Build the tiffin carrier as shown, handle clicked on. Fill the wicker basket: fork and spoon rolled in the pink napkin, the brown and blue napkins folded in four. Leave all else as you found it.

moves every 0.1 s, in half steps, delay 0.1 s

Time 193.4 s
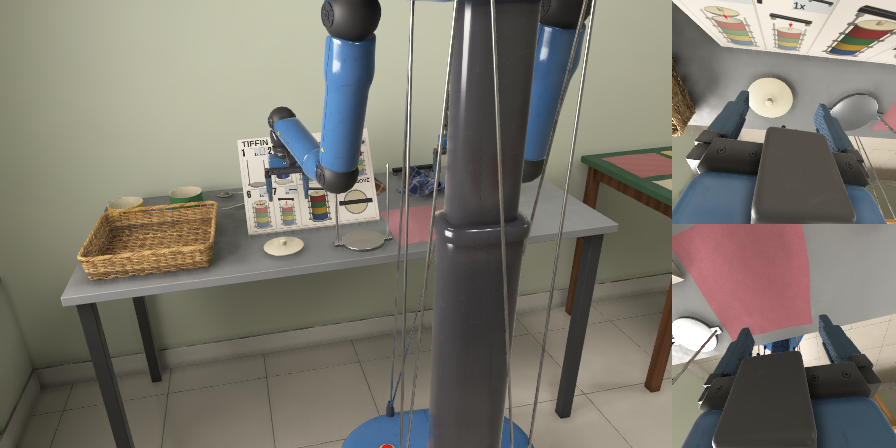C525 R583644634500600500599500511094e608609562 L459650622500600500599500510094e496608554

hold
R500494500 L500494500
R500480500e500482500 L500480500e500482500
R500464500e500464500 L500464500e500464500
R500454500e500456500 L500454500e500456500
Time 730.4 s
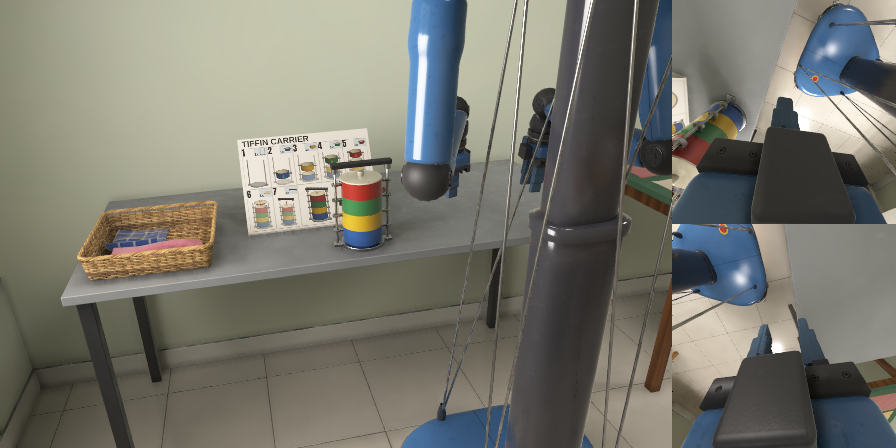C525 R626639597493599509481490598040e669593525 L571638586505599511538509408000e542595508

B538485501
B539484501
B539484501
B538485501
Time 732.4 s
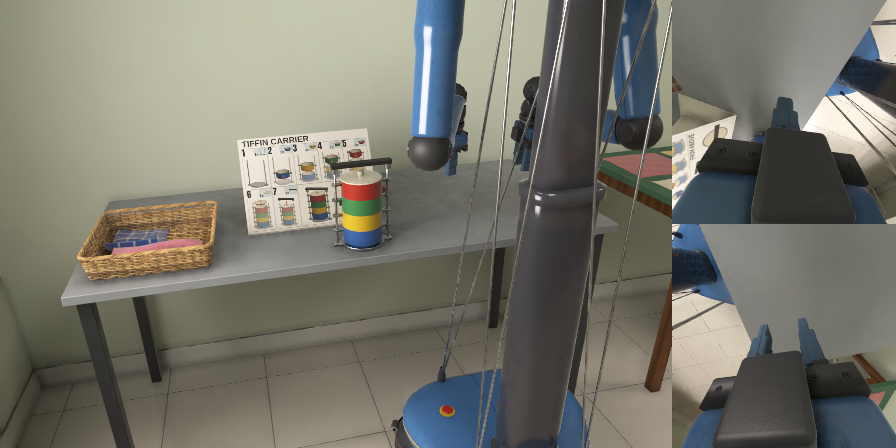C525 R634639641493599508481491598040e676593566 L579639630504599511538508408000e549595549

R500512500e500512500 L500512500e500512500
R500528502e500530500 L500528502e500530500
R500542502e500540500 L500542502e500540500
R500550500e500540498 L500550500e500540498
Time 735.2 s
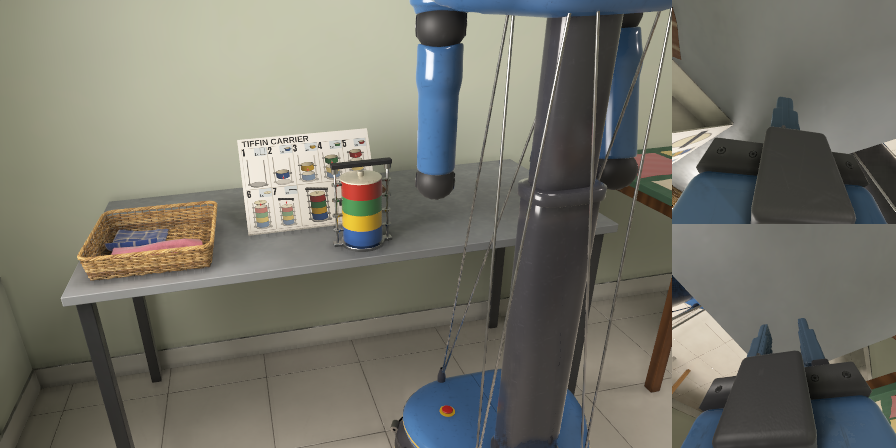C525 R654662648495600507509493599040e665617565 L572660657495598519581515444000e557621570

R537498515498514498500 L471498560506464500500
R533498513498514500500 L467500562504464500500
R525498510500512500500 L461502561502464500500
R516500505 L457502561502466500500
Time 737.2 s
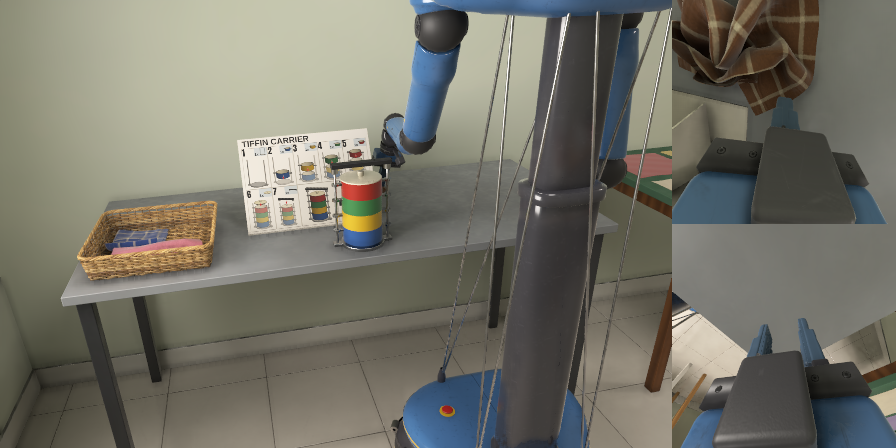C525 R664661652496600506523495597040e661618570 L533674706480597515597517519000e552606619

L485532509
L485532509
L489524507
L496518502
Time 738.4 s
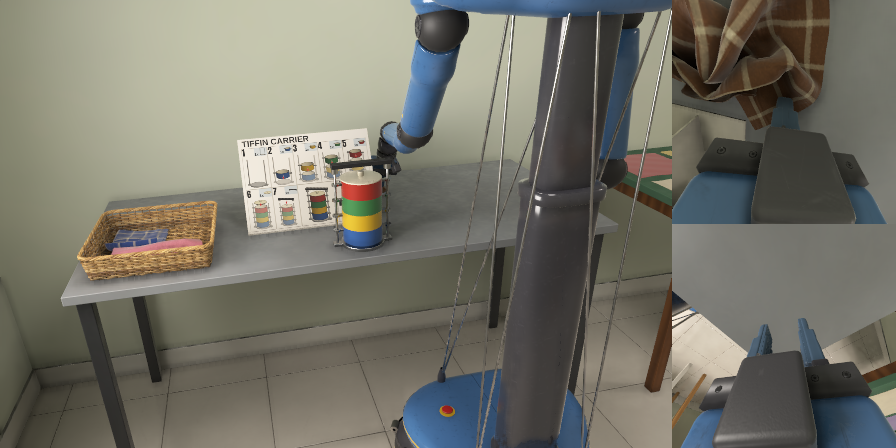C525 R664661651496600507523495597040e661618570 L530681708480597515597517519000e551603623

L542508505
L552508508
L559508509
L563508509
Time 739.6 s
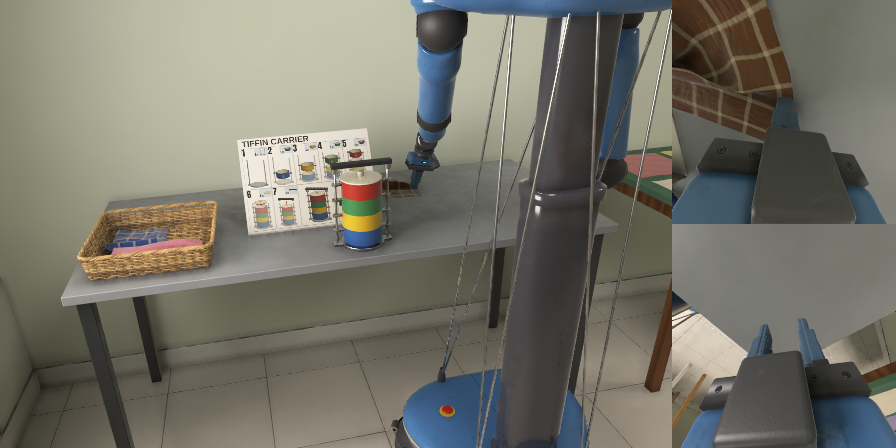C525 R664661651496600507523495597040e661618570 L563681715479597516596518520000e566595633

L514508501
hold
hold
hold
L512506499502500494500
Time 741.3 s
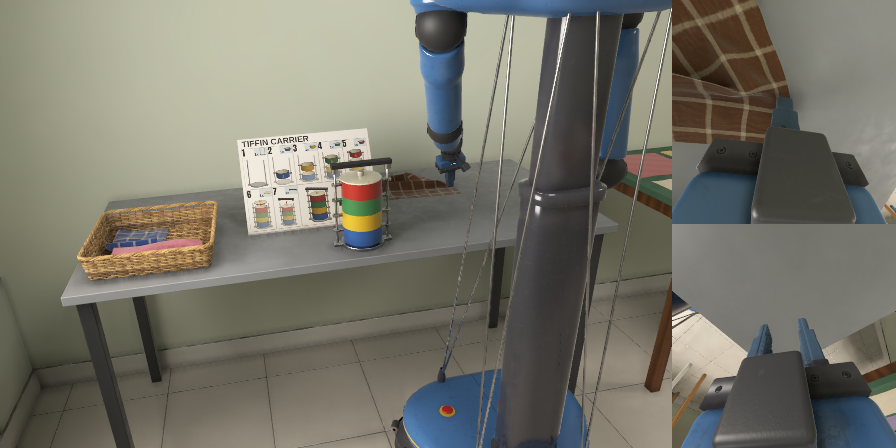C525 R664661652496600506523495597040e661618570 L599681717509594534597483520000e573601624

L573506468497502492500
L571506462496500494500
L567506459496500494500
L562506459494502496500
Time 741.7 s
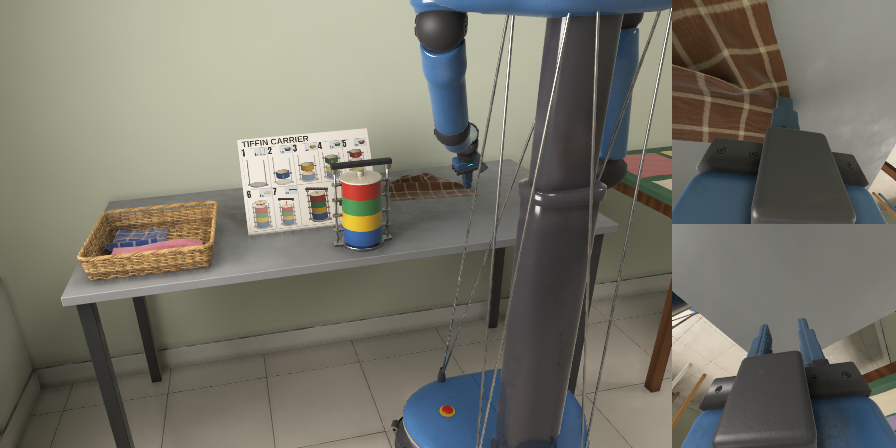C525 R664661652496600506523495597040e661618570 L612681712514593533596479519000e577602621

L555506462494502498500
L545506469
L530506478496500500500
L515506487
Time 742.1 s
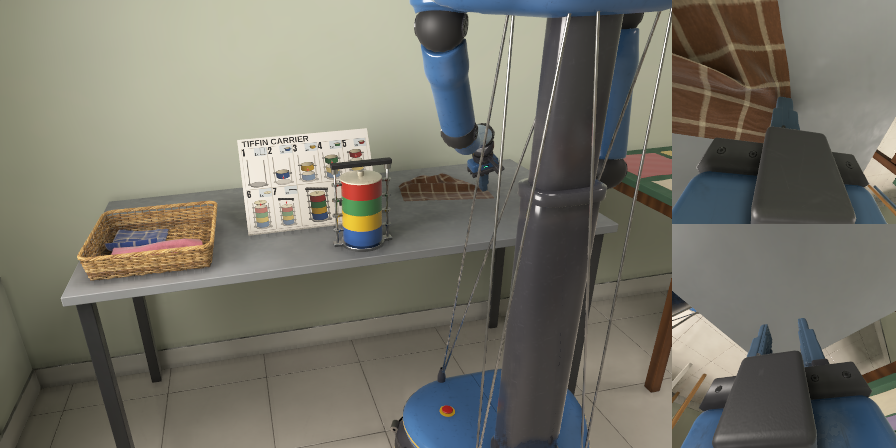C525 R664661652496600506523495597040e661618570 L626681703516594530596477519000e581603617

hold
hold
hold
L500494494
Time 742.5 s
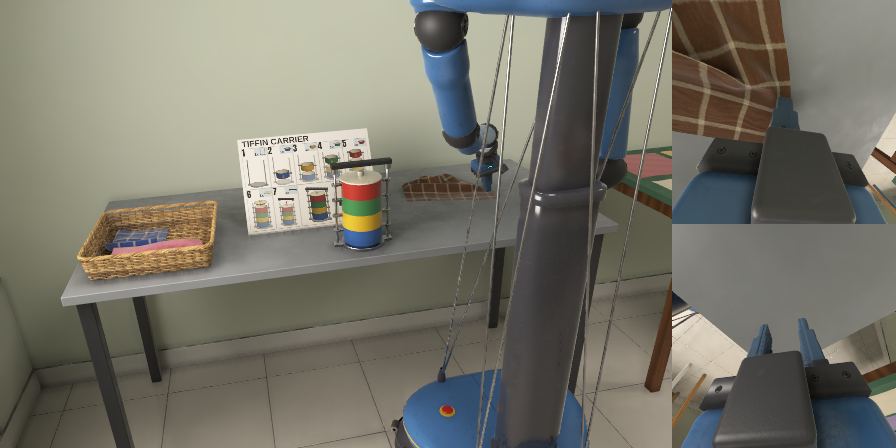C525 R664661652496600506523495597040e661618570 L628681702516594529596478519000e582603617

L501484492498502500536
L496472494500504500500
L487466493500508502500
L475472490498520504500
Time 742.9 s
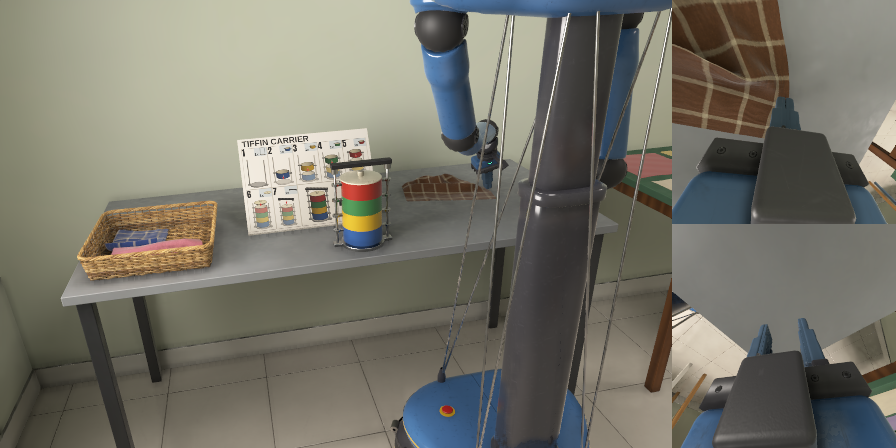C525 R664661652496600506523495597040e661618570 L627677701516594528596478517007e581605615

L467478489496530506500
L461482489493534507500
L459482489493536509500
L457482490495536510500
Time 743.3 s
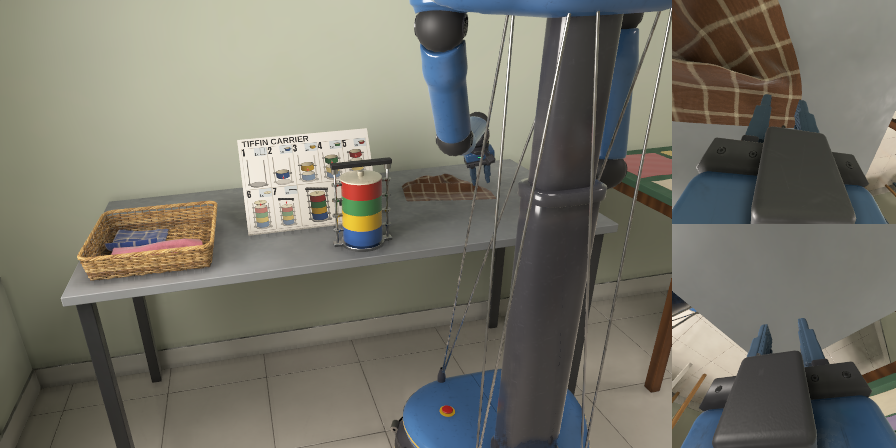C525 R664661652496600506523495597040e661618570 L619672699518596521598483496036e577607613

L457484488495536510500
L457484488493534507500
L457482488493534507500
L457482488495536510500
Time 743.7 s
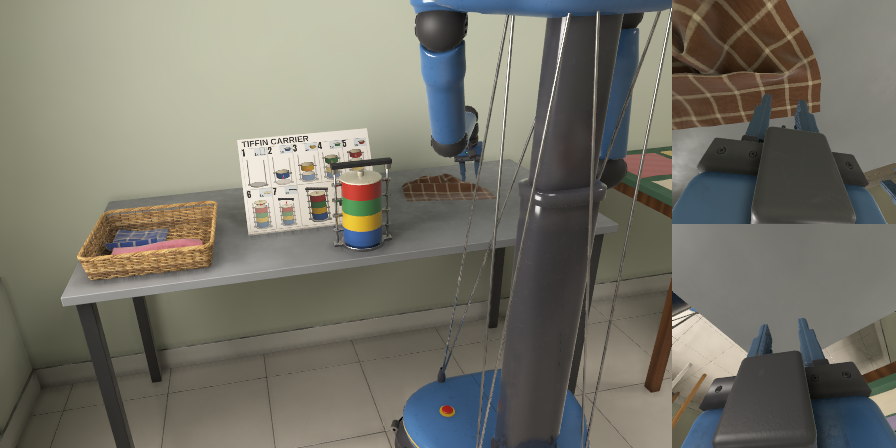C525 R664661652496600506523495597040e661618570 L610668696516598513595488471036e573608614

R500500502500500498496 L457484488495536510500
R493500509 L455488490495534508500
R484502521498498500500 L454492492495534508500
R473504532498496500500 L454498496498536506500
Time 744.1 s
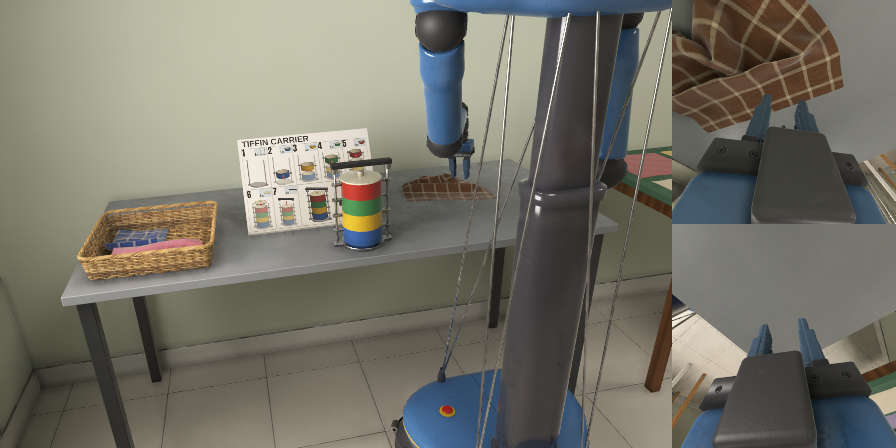C525 R663661653497600506523495597040e661618571 L600665694512599506584493446036e570608614

R467504541498494498500 L454504498500536506500
R462504547496492498500 L452508498500536506500
R460504551496494500500 L452508498502536504500
R458506553498494500500 L452508498502536504500
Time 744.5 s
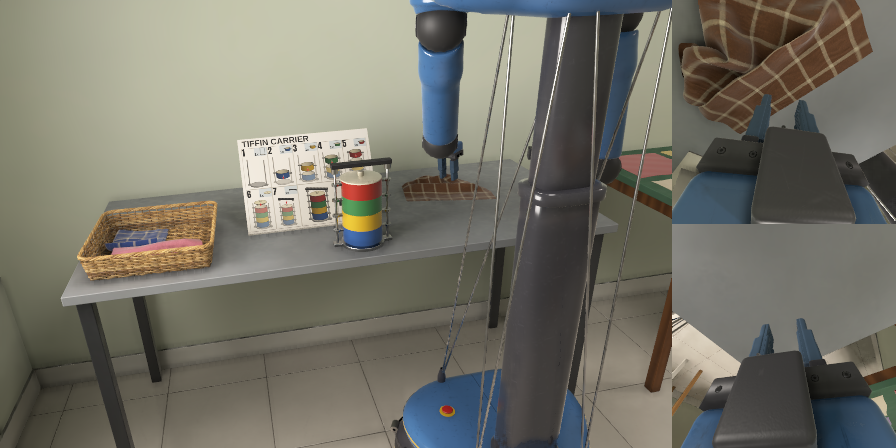C525 R656662662498600504518497598036e663620581 L590666693509600502566495425036e567609614

R458508551498492498500 L450510498500536506500
R458508549498492498500 L452510498500536506500
R456510547498494500500 L452508498502536504500
R454514546498494500500 L452508498502536504500
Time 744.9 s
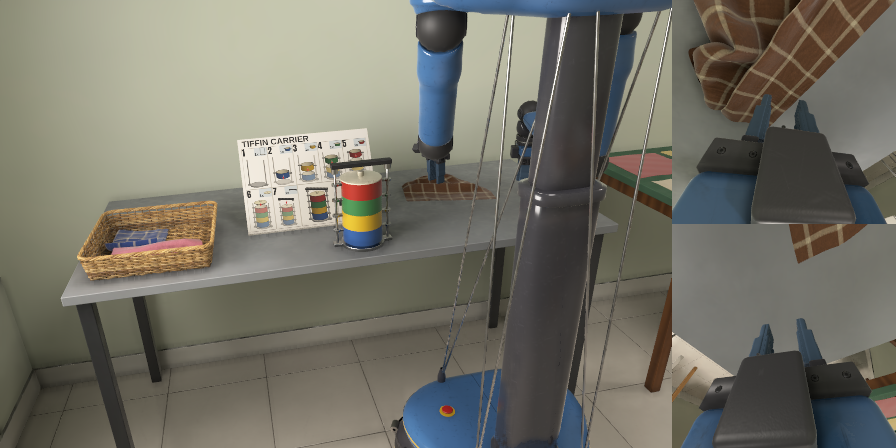C525 R646664674499600502513499599036e662621594 L579668693506600501544498410036e564609614

R452516544500492500500 L452510498500536506500
R452516542500492500500 L452510500500536506500
R453516540500492500500 L452508500502536504500
R457516537500494500500 L456506498502532504500
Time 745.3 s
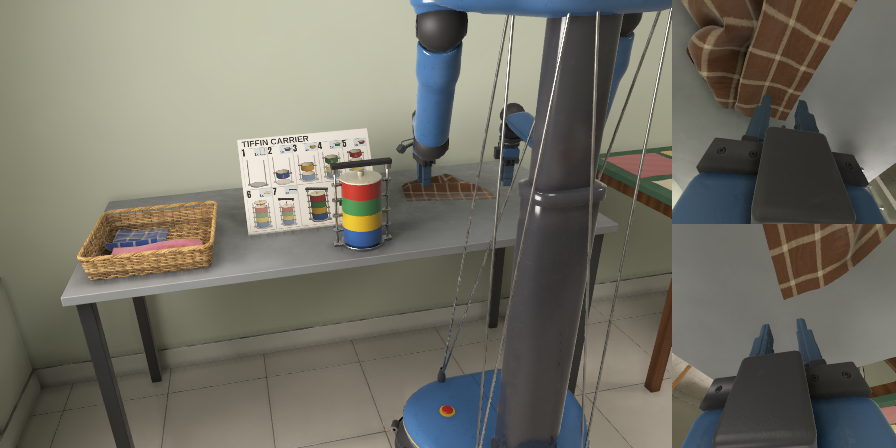C525 R636668683499600501508500600036e659620606 L569670693503600500517499402036e561609614

R463514531500494500500 L464506499502528504500
R472508524500496500500 L472504500500520504500
R481506516500498500500 L482502499500514502500
R489504509 L492500499
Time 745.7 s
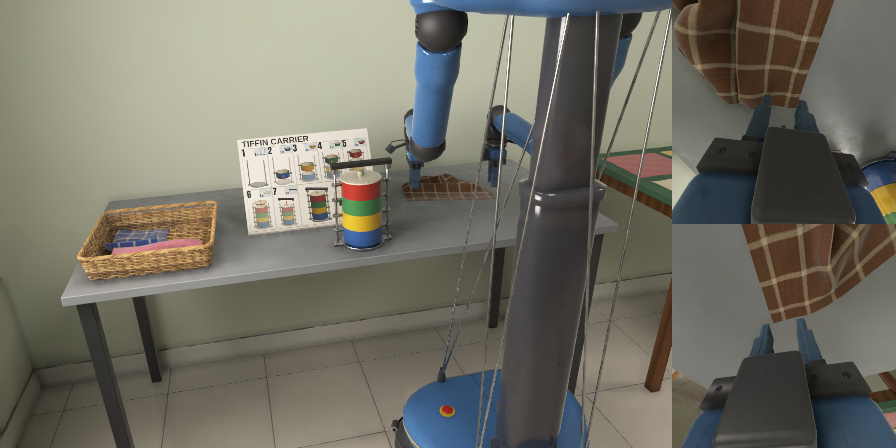C525 R628671690500600500504500600036e655618614 L561671693500600500499500400036e558610613

hold
hold
hold
L500500500
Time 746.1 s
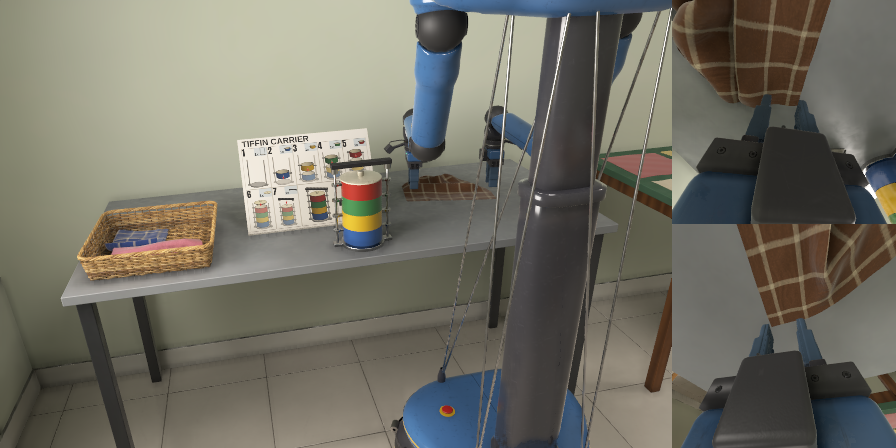C525 R628671691500600500504500600036e654617615 L561671693500600500497500400036e558610613

R500502500 L498502500500500500497
R498516504 L494516500502500500497
R496532506502500500500 L490532499
R496538506 L492540499
R498536502 L498536502
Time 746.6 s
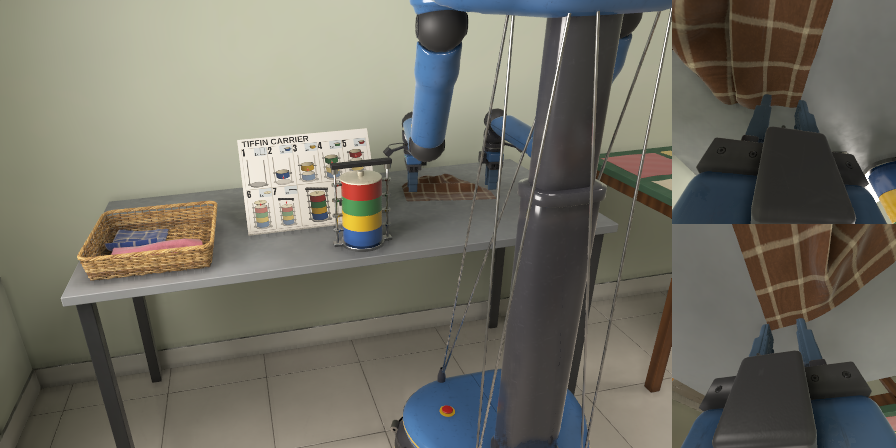C525 R627675691500600500504500600036e654617616 L559675693500600501497501400036e558610613

R500528500 L502528500
R500520498 L502520500
R500514498 L500512500
R500510500 L500508500
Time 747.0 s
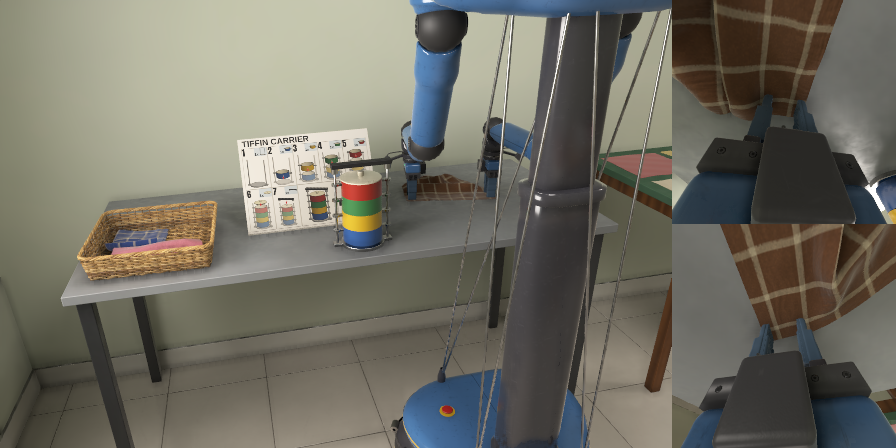C525 R627682691500600501504499600036e654617616 L559682693500600501497501400033e558609614

R500506500500500500497
R500506500500500500496
R500506500500500500508
hold
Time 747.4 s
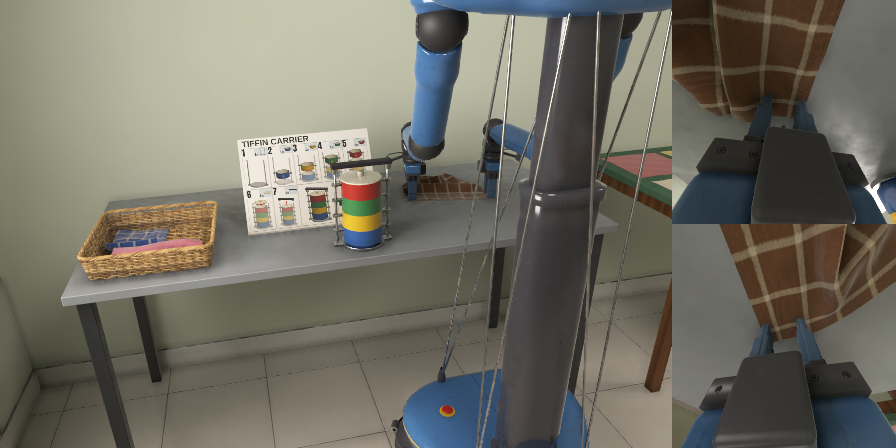C525 R627682691500600501504499600036e654617616 L559682693500600501497501400033e558609614

hold
hold
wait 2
R500506502500500500494 L500506500500500500494
R500506504500500500490 L500506502502500500490
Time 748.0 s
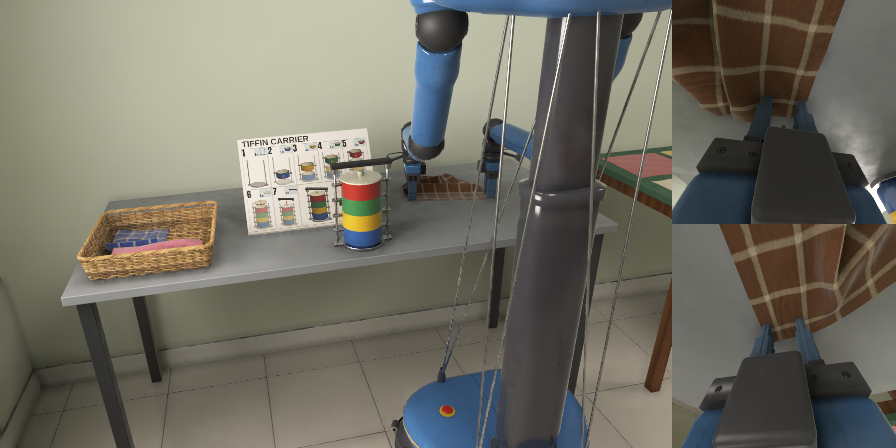C525 R627682691500600501504499600034e654617616 L559682693500600501497501400033e558609614

R502506506500500500490 L500506506502500500490
R501506508502500500490 L499506508500500500490
R501506510502500500490 L499508510
R501506510500500498490 L501506508500500500490
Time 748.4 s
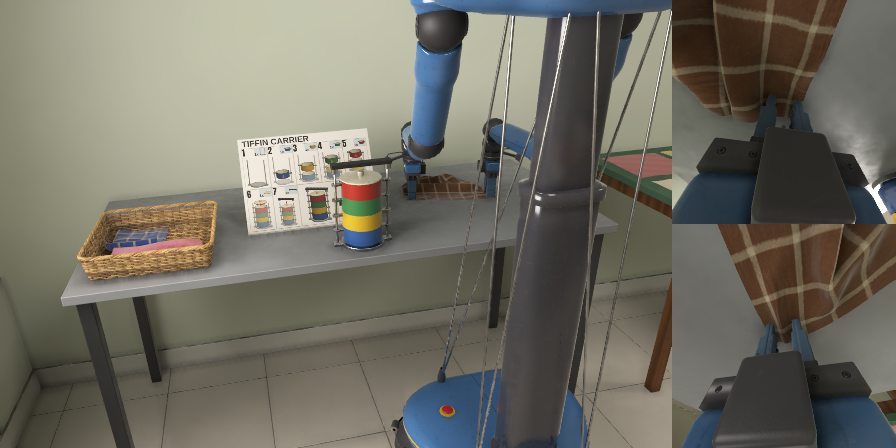C525 R627682692500600501504499600024e653617617 L559682694500600501497501400023e558609615

R501506510500500498490 L501506508500500500490
R499506510500500500490 L499506510500500500490
R501506508500500500493 L499506508
R502506506500500500493 L500506504500500500493
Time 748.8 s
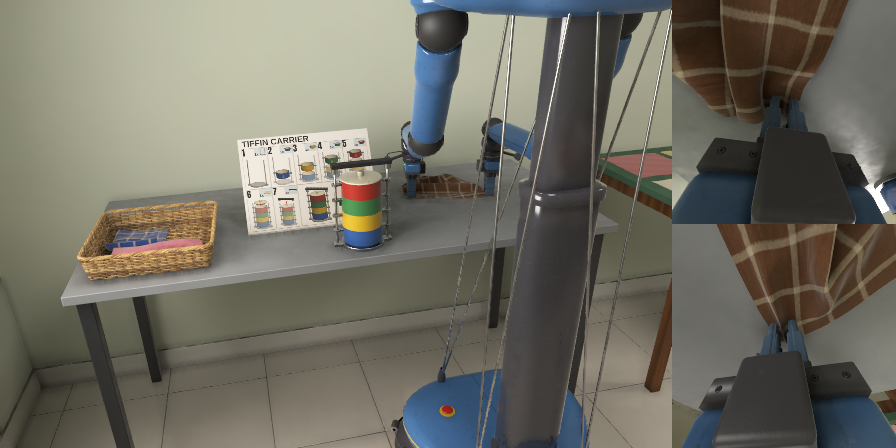C525 R627682694500600501503499600014e653616619 L559682696500600501497501400014e558607617

R502506504500500500494 L500506502500500500493
L500506502500500500493
R500506502500500500495
hold
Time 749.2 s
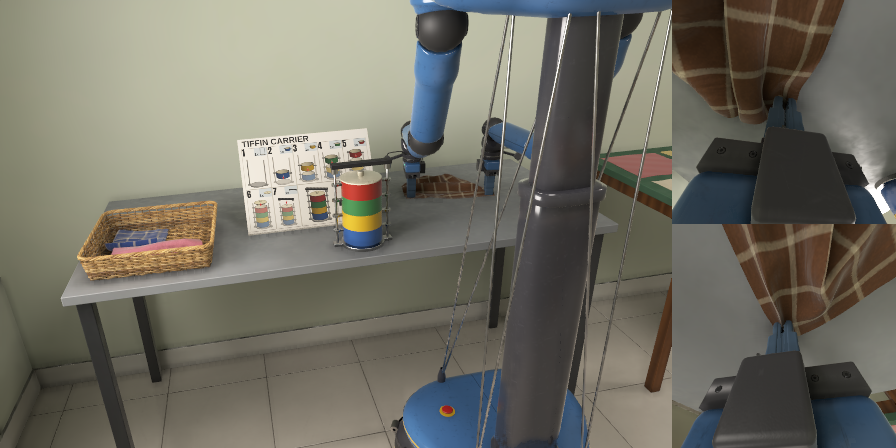C525 R627682695500600501503499600002e653616619 L559682696500600501497501400004e558607618

L500506502500500500495
hold
L500506500
hold
hold
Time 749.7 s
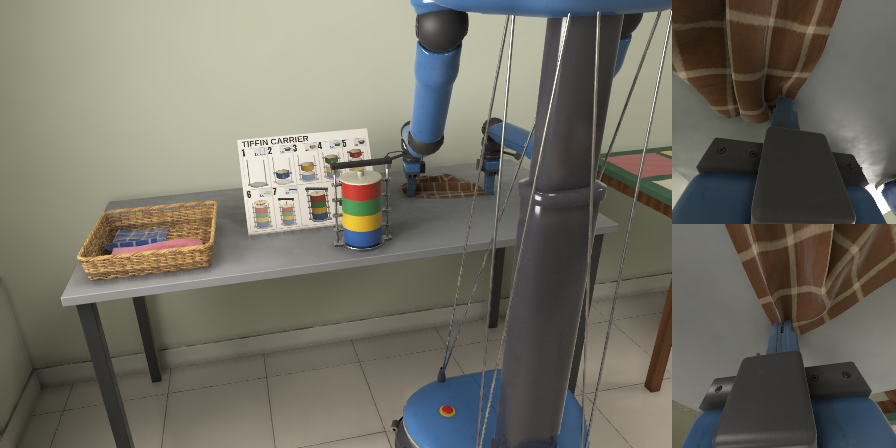C525 R627682695500600501503499600002e653616620 L559682696500600501497501400000e558607618

R502498500 L500498500
R502490500 L500490500
R500480502 L500480500
R500474500 L500474498
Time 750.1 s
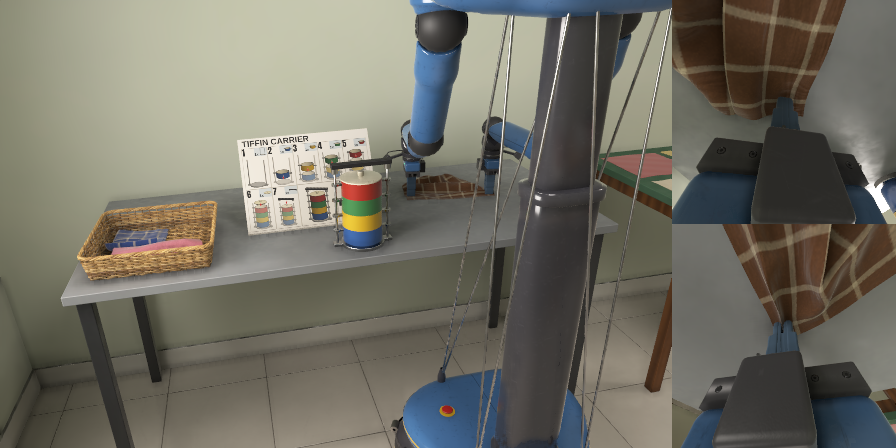C525 R627681695500600501503499600002e653616619 L559681697500600501497501400000e558607617

R500474498 L500476498
R500480498 L500482498
R500490500 L500490500
hold
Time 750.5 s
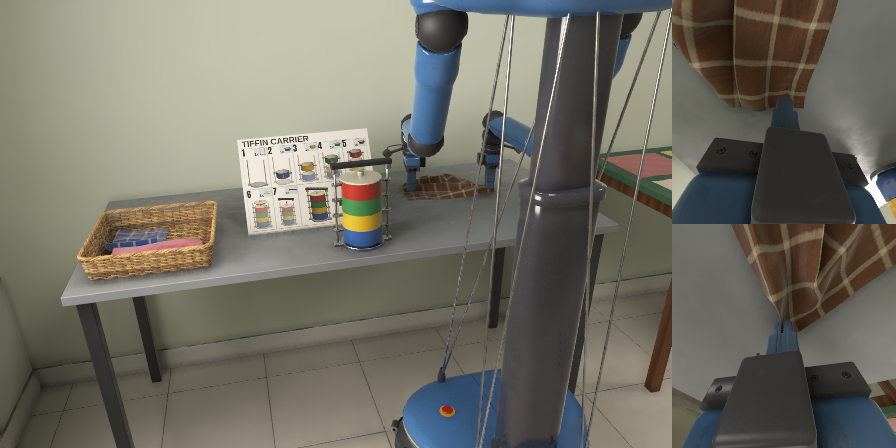C525 R627676695500600501503499600002e653616619 L559676696500600501497501400000e558608616

hold
hold
hold
L504500500500500500537
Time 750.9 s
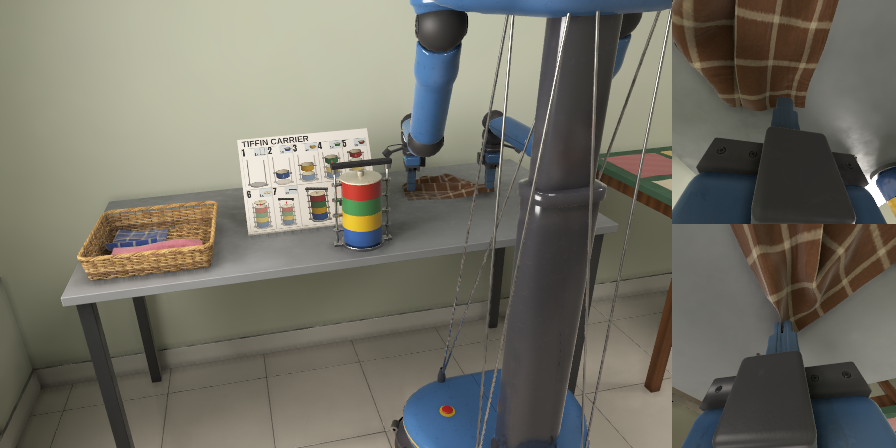C525 R627676695500600501503499600002e653616619 L559676696500600501497501400000e558608616

L508502501
L506508498
L502514494
L500518494
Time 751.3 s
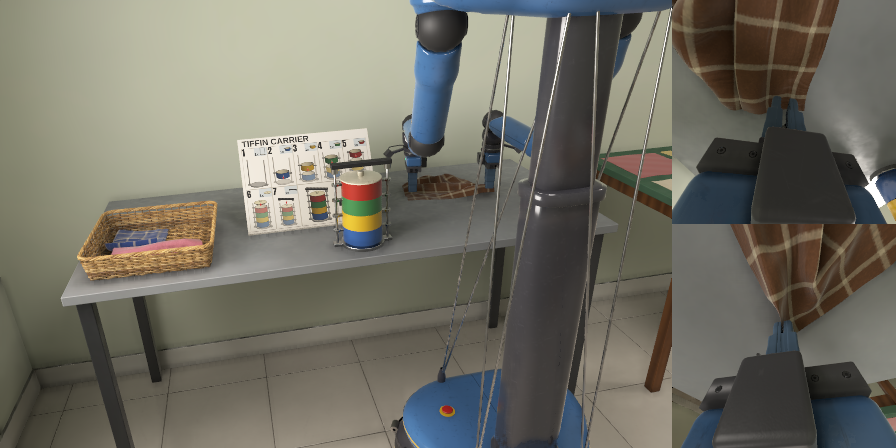C525 R627676695500600501503499600002e653616619 L560677696500600501497501400010e558608617

L498520498
L498518500
L500516500
L500512500
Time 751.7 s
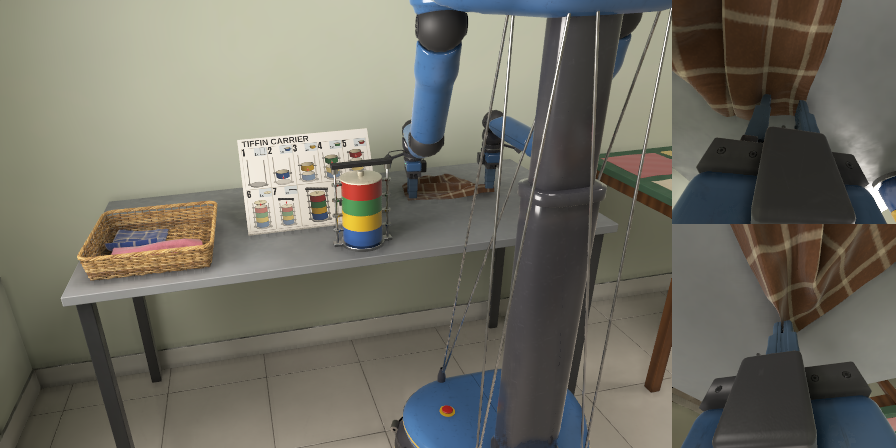C525 R627676695500600501503499600002e653616619 L560681696500600501497501400037e558608617

L500508500
hold
hold
hold
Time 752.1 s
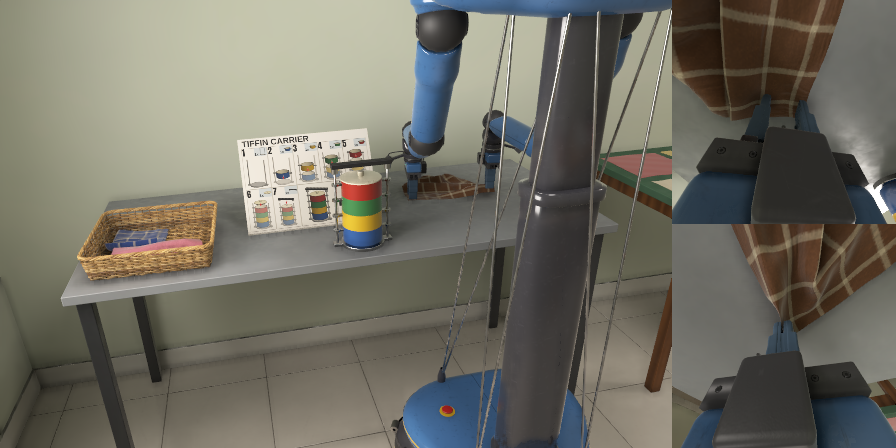C525 R627676695500600501503499600002e653616619 L560682696500600501497501400037e558607617

L500506500502500500495
L500506502502500500490
L500506504
L500506506500500500494
L500506506
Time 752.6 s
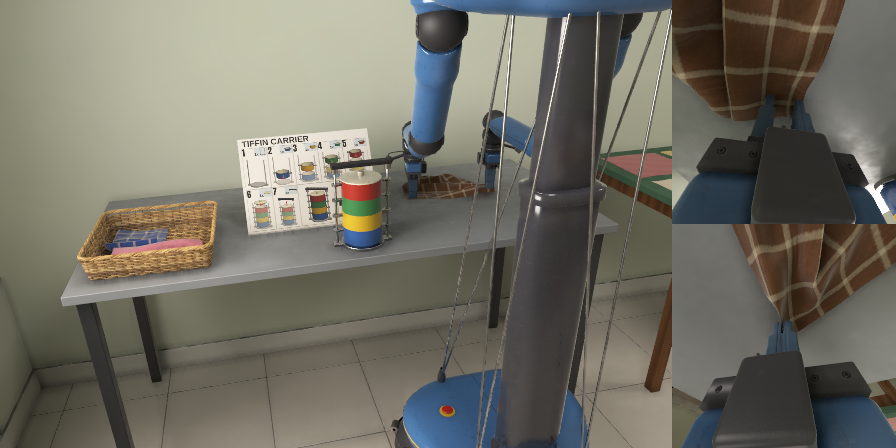C525 R627676695500600501503499600002e653616619 L560682696500600501497501400024e558607618

L500506506500500500495
L500506506
L500506504502500500495
L500506504
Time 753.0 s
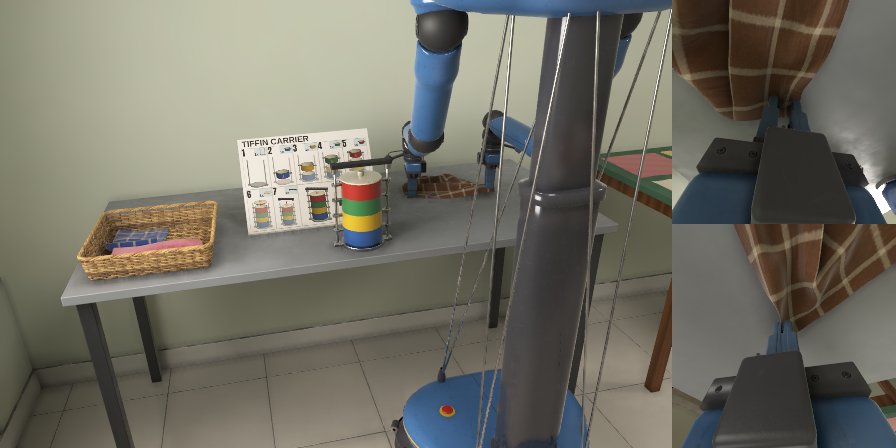C525 R627676695500600501503499600002e653616619 L560682698500600501497501400019e558606619

L500506504500500500496
L500506504
L500506506500500500497
L502506506
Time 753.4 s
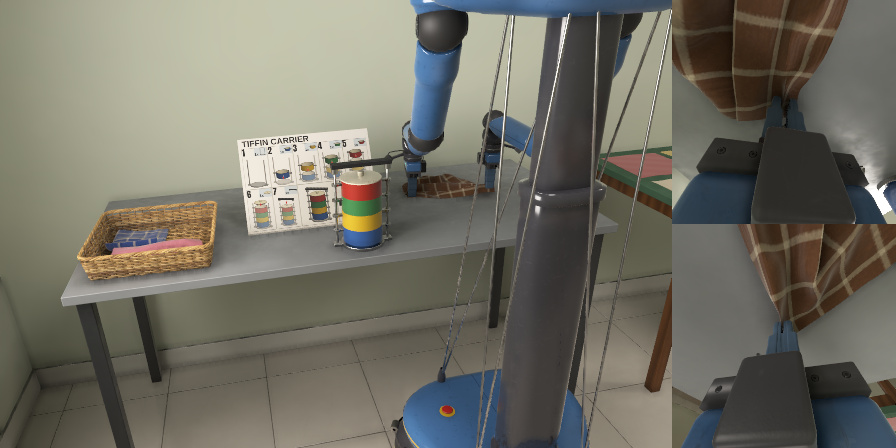C525 R627676695500600501503499600002e653616619 L560682699500600501497501400005e558605620

L500506504
L500506502500500500495
L500506502
hold
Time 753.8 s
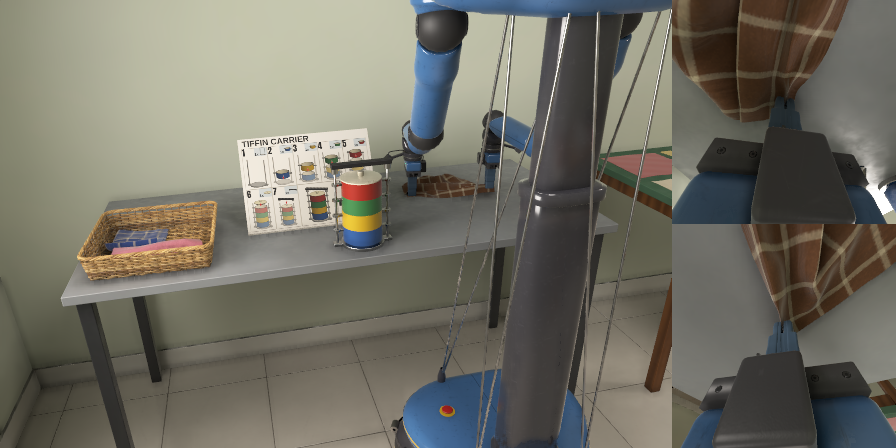C525 R627676695500600501503499600002e653616619 L560682699500600501497501400002e558605621

hold
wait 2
R500496500 L500502500
R500484500e500486498 L500490500e500486498
R500468500e500468500 L500472500e500468498
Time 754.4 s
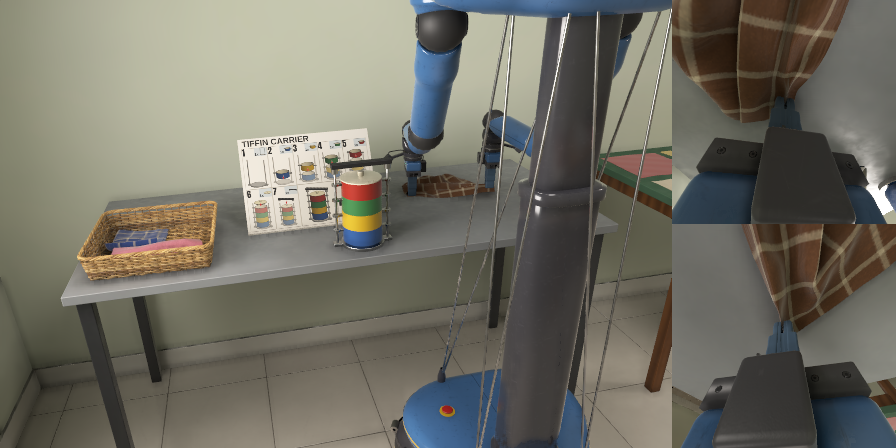C525 R627676695500600501503499600002e653616619 L560682700500600501497501400002e558605622

R500456500e500458500 L500456500e500460498
R500450498e500458500 L500448498e500462496
R500452498e500460500 L500450498e500462496
R500458500e500460500 L500460500e500460500
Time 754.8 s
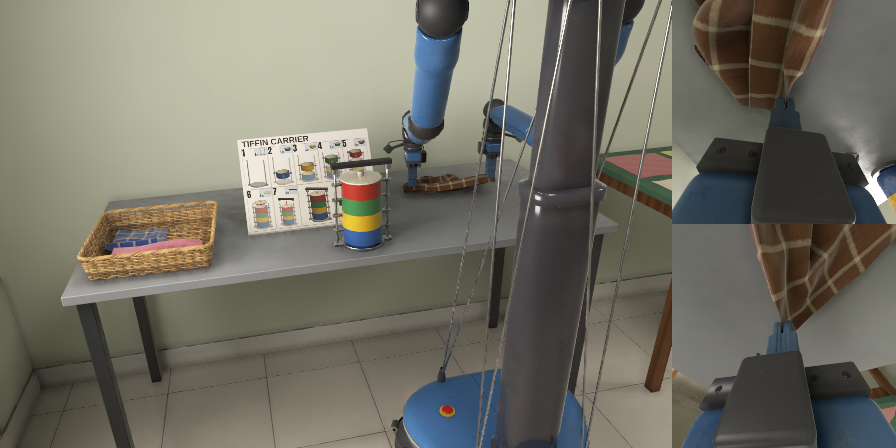C525 R627667695500600501503499600002e653608619 L560673700500600501497501400002e558597621

R500462500e500460500 L500462500e500460500
R500462500e500460500 L500462500e500460500
R500462500e500460500 L500462500e500460500
R500466500e500460500 L500464500e500460500
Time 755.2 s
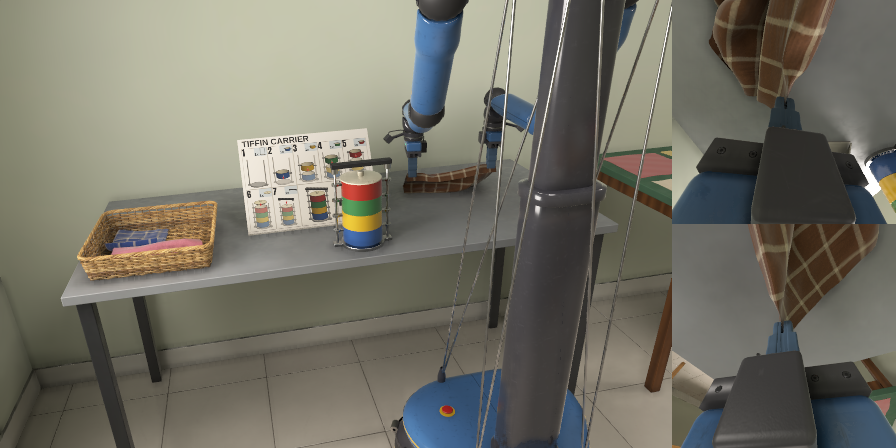C525 R627657695500600501503499600002e653600619 L560664700500600501497501400002e558588621

R500476500e500462500 L500474500e500460502
R500490498 Le500478502
hold
hold
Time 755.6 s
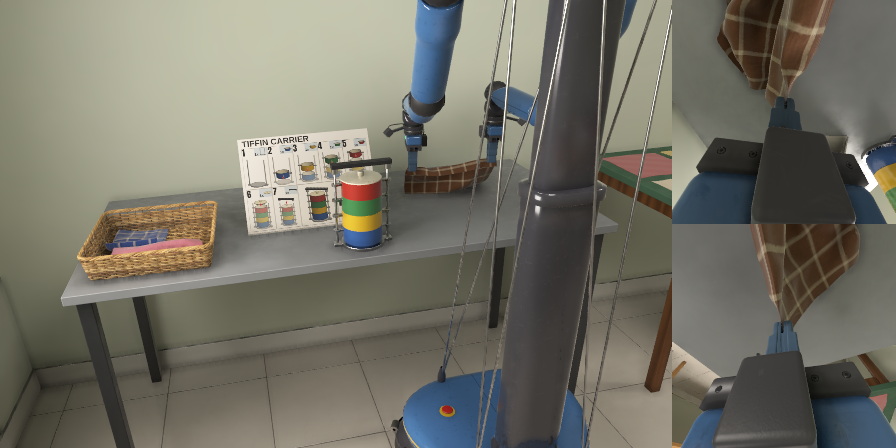C525 R627653695500600501503499600002e653592619 L560659700500600501497501400002e558581622

hold
hold
R500498500
R500496502 L500496494
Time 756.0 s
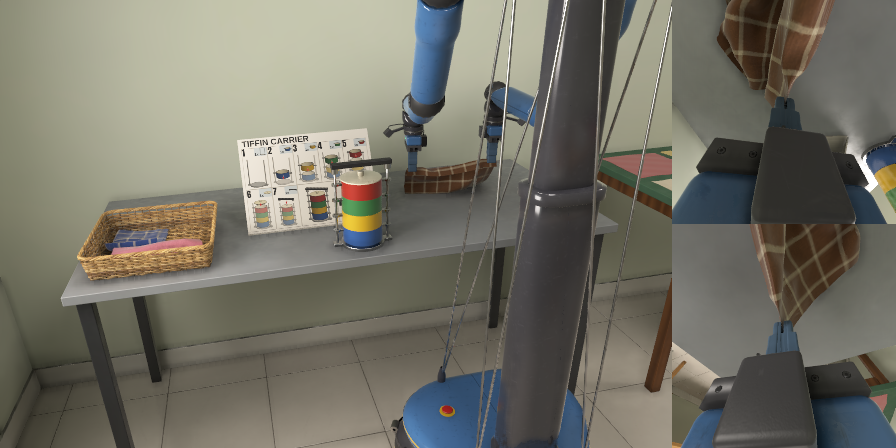C525 R627653695500600501503499600002e653593619 L560659700500600501497501400002e558581622

R501490510500494500500 L503486482500496500500
R505482514500488500500 L508472471500490500500
R509470513500484500500 L513456463498484500500
R511464509500478500500 L519444457498478500500
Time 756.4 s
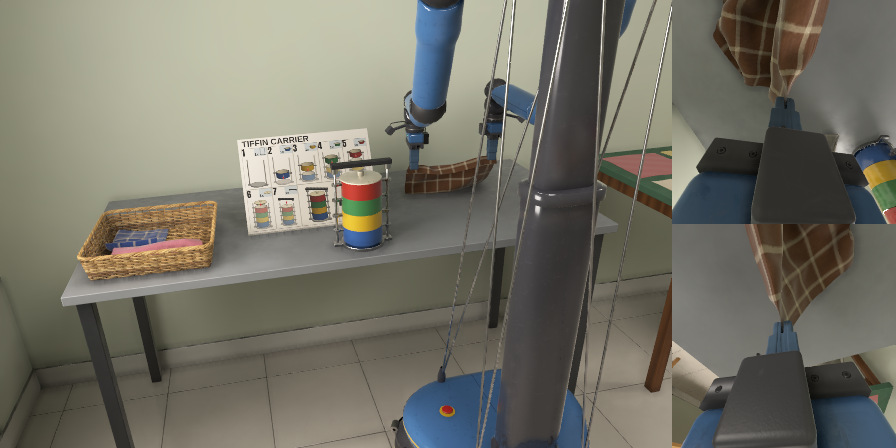C525 R628650697500600501497499600002e653592621 L561655695500600501502501400002e559584617

R513460507500474500500 L524436452500474500500
R515456507502472500500 L528434446500472498500
R515450507510472501500 L533436442504470494500
R514446505516470501500 L535440441511470491500
